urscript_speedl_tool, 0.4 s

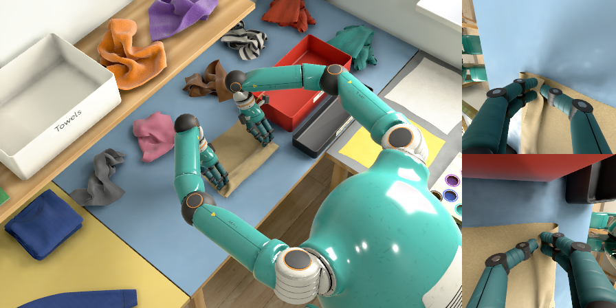R 47 1591 1158, 35 88 -32, 66 -48 -59, 3, tips 0 -10 144, 12 10 145, -12 10 145. L -99 1592 996, 35 88 -30, -67 47 57, 3, tips 0 10 144, 12 -10 145, -12 -10 145. Base. Camera 1614, -3 82 57, 100 4 0

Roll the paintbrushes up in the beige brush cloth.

speedl(in_tool([0.001, -0.001, -0.011, 0.00, 0.00, 0.00]), a=5) # right
rq_move(199) # right
set_thumb([0.000, -0.016, 0.000]) # right
set_index([0.000, 0.014, 0.001]) # right
set_middle([0.000, 0.013, 0.001]) # right
speedl(in_tool([0.001, -0.001, -0.009, 0.00, 0.00, 0.00]), a=5) # left
rq_move(198) # left
set_thumb([0.000, 0.014, 0.000]) # left
set_index([0.000, -0.014, 0.001]) # left
set_middle([0.000, -0.014, 0.000]) # left
set_base([0.000, 0.000, 0.000])
